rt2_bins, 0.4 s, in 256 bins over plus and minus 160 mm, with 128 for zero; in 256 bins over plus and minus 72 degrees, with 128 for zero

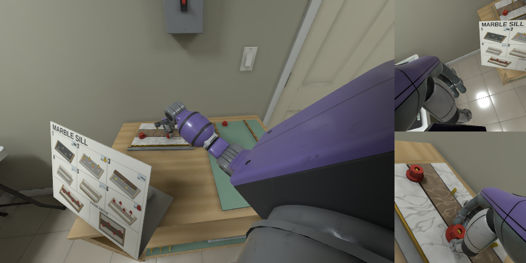R 595 -366 46, 0 0 -100, 94 -34 0, 23, tips 15 27 124, 24 66 125, 6 65 125, -10 40 66. L 558 292 503, -37 21 -91, -79 44 42, 30, tips 15 -24 125, 23 -69 125, 6 -69 125, -10 -40 66. Base. Head -49 41. Camera 129 -63 534, 50 -56 -66, -75 -66 0

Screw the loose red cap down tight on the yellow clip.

0 128 128 128 128 128 128 250 129 140 125 127 122 127 128 122 126 128 128 126 128 128 128 128 128 128 176 128 128 128 128 128 128 128 128 128 128 128 128 128 128 128 128 128
